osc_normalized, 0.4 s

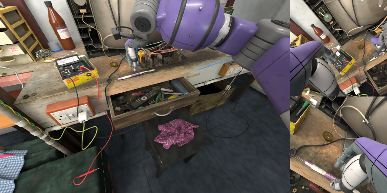R 643 -143 207, 0 0 -100, 100 1 0, 29, tips 15 25 124, 21 69 125, 4 69 125, -12 70 122. L 475 34 471, 0 0 -100, -100 0 0, 96, tips 15 12 123, 21 -106 124, 4 -106 125, -13 -107 122. Camera 228 -30 447, 65 -26 -71, -37 -93 0

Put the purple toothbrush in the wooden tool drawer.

[0.060, 0.005, -0.167, 0.000, 0.001, -0.007, 0.41, 0.000, 0.000, 0.000, 0.000, 0.000, 0.000, 0.000, 0.000, 0.000, 0.000, 0.000, 0.000, 0.000, 0.000, 0.000, 0.000, 0.000, 0.000, -1.00, 0.000, 0.000, 0.000, 0.000, 0.000, 0.000, 0.000, 0.000, 0.000, 0.000, 0.000, 0.000]
